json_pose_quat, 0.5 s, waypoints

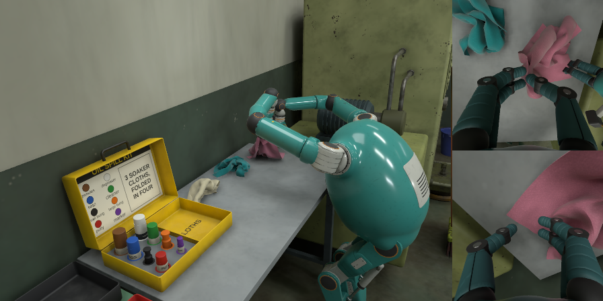R 558 -214 905, 2 5 -100, 41 91 6, 34, tips 0 -26 145, 12 25 146, -12 25 147. L 548 -50 1014, 23 -4 -97, 13 -99 7, 0, tips 0 6 141, 12 -10 145, -12 -10 145. Base. Camera -412 1448 1643, 59 -72 -37, -79 -61 -6
{"right": {"position": [0.558, -0.214, 0.905], "rotation": [0.006, 0.208, 0.978, 0.029], "gripper": 0.034, "thumb": [0.000, -0.026, 0.145], "index": [0.012, 0.025, 0.146], "middle": [-0.012, 0.025, 0.147]}, "left": {"position": [0.548, -0.050, 1.014], "rotation": [0.029, 0.991, 0.069, 0.113], "gripper": 0.000, "thumb": [0.000, 0.006, 0.141], "index": [0.012, -0.010, 0.145], "middle": [-0.012, -0.010, 0.145]}, "base": [0.000, 0.000, 0.000]}

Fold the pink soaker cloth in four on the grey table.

{"right": {"position": [0.542, -0.231, 0.935], "rotation": [0.040, 0.089, 0.993, 0.060], "gripper": 0.042, "thumb": [0.000, -0.030, 0.145], "index": [0.012, 0.028, 0.146], "middle": [-0.012, 0.028, 0.147]}, "left": {"position": [0.534, -0.042, 1.059], "rotation": [0.047, 0.981, 0.095, 0.161], "thumb": [0.000, -0.016, 0.128], "index": [0.012, 0.010, 0.134], "middle": [-0.012, 0.012, 0.134]}}
